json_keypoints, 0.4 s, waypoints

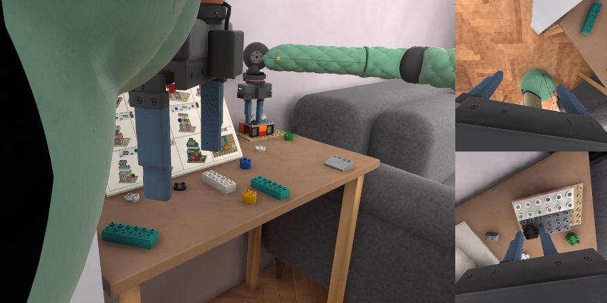R 892 -314 810, -1 0 -100, -30 -95 0, 33. L 406 434 995, 0 0 -100, 41 -91 0, 110. Base. Camera 177 645 1113, 62 -71 -34, -75 -66 3
{"right": {"points": [893.6, -314.5, 929.6, 900.2, -289.2, 809.6, 884.6, -339.3, 809.6]}, "left": {"points": [406.6, 434.4, 1115.1, 432.7, 374.4, 995.3, 379.9, 493.2, 994.8]}, "base": [0.0, 0.0, 0.000]}

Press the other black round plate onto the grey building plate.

{"right": {"points": [848.1, -296.5, 955.1, 855.2, -268.4, 835.0, 837.7, -324.3, 835.2]}, "left": {"points": [406.6, 434.1, 1115.0, 432.3, 374.3, 995.1, 380.0, 493.3, 994.9]}, "base": [0.0, 0.0, 0.001]}
